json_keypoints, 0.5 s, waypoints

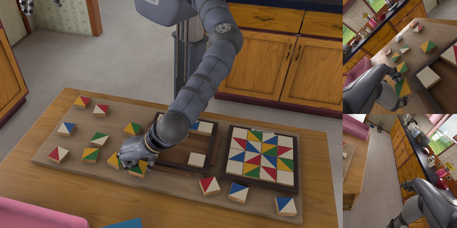R 485 -158 263, 0 0 -100, 100 0 0, 96, tips 15 -12 123, 21 106 124, 4 106 125, -13 107 122, -28 104 102. L 576 503 57, 0 0 -100, -48 88 0, 40, tips 15 -19 124, 24 -74 125, 7 -74 125, -10 -40 61, -21 -40 55. Base. Camera 873 974 754, -49 -55 -68, -75 67 0
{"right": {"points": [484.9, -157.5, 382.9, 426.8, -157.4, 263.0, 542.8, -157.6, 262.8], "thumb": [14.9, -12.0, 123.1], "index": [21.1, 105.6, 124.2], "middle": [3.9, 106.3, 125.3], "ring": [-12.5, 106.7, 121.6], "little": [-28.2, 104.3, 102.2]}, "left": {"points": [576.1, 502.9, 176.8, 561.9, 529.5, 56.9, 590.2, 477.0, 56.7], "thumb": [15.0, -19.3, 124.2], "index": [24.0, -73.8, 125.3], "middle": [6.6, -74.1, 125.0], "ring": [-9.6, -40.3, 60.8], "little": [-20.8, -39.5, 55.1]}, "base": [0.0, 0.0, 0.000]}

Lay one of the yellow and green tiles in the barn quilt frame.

{"right": {"points": [484.2, -157.5, 383.1, 426.2, -157.4, 263.2, 542.2, -157.6, 263.1]}, "left": {"points": [559.9, 504.1, 201.0, 543.6, 519.4, 81.0, 576.9, 488.8, 81.1], "thumb": [15.9, -31.0, 122.1], "index": [22.8, -67.9, 124.2], "middle": [6.5, -67.1, 123.2], "ring": [-9.5, -41.3, 57.0], "little": [-21.0, -40.6, 52.4]}}
